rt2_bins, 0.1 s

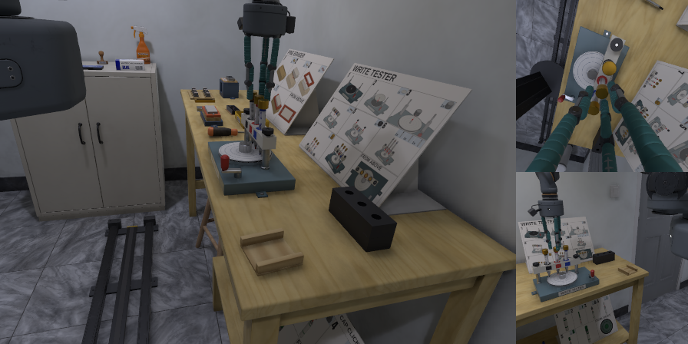R 634 30 194, -1 1 -100, 91 41 0, 35. Base. Camera -30 -422 348, 76 50 -42, 58 -82 6

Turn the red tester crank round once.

0 129 130 135 128 128 128 186 128 128 128
